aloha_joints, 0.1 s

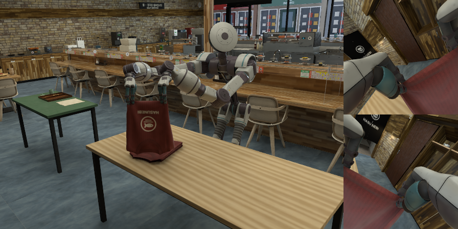R joints 112 23 -65 46 87 -53 -19, 1068 -139 438, 24 18 -96, 78 55 29, 0, tips 20 43 154, 30 62 155, 3 60 154. L joints 95 1 -39 73 -9 -105 56, 951 24 438, 23 18 -96, -79 -54 -29, 2, tips 24 -41 154, 30 -63 155, 7 -65 155. Torso joints 450. Base. Camera 2315 1164 909, -75 -59 -30, -61 79 -4
[1.650, 0.018, -0.686, 1.280, -0.165, -1.835, 0.976, 0.02, 0.024, -0.041, 0.154, 0.030, -0.063, 0.155, 0.007, -0.065, 0.155, 1.961, 0.408, -1.127, 0.806, 1.519, -0.918, -0.338, 0.00, 0.020, 0.043, 0.154, 0.030, 0.062, 0.155, 0.003, 0.060, 0.154, 0.450, 0.000, 0.000, 0.000]

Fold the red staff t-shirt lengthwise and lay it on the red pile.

[1.665, 0.012, -0.670, 1.226, -0.133, -1.753, 0.944, 0.00, 0.026, -0.081, 0.137, 0.028, -0.035, 0.141, 0.007, -0.051, 0.148, 1.978, 0.389, -1.143, 0.759, 1.481, -0.910, -0.294, 0.00, 0.026, 0.082, 0.136, 0.028, 0.038, 0.142, 0.006, 0.049, 0.148, 0.450, 0.000, 0.000, 0.000]
